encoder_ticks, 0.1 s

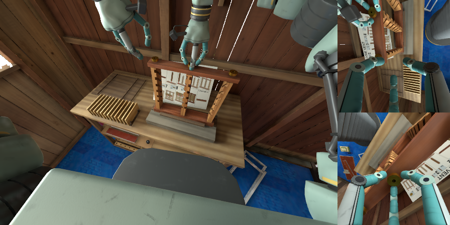R joints 119 4 -110 60 -92 110 -165, 565 -9 416, 0 0 -100, 100 2 0, 37, tips 0 -27 147, 23 13 146, -23 14 147. L joints 129 47 -98 106 -96 95 -134, 487 180 494, 31 -27 -91, -93 -28 -24, 48, tips 0 32 147, 28 -16 147, -28 -16 147. Torso joints 402. Base. Camera 100 14 669, 60 10 -80, 16 -99 0
3403,2088,797,2728,999,3304,165,37,0,-27,147,23,13,146,-23,14,147,3519,2580,934,3252,960,3132,526,48,0,32,147,28,-16,147,-28,-16,147,402,0,0,2048

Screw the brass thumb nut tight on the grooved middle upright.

3402,2087,797,2726,998,3307,233,27,0,-22,147,19,11,146,-18,11,147,3519,2580,934,3252,960,3132,526,48,0,32,147,28,-16,147,-28,-16,147,402,0,0,2048
